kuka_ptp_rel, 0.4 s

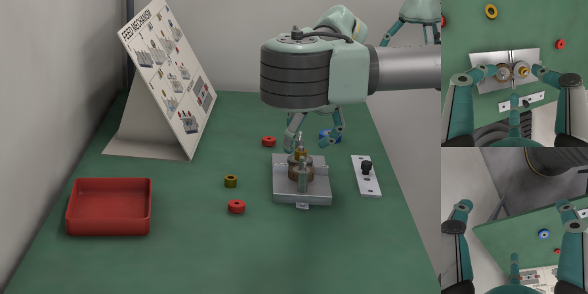R joints 97 33 -88 99 -122 116 118, 501 -145 173, 0 0 -100, 0 100 0, 142, tips 0 -82 147, 71 41 147, -71 41 147. L joints 87 69 -90 134 -137 89 28, 432 282 106, 36 -10 -93, 90 -22 38, 66, tips 0 41 147, 36 -20 147, -36 -21 147. Torso joints 379. Base. Camera -421 1199 605, 70 -59 -39, -63 -77 3

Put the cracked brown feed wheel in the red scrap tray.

L: PTP_REL {A1 -2.92, A2 -0.26, A3 -0.97, A4 -0.23, A5 -2.68, A6 -2.22, A7 1.66}
L: GRIP(66.1)
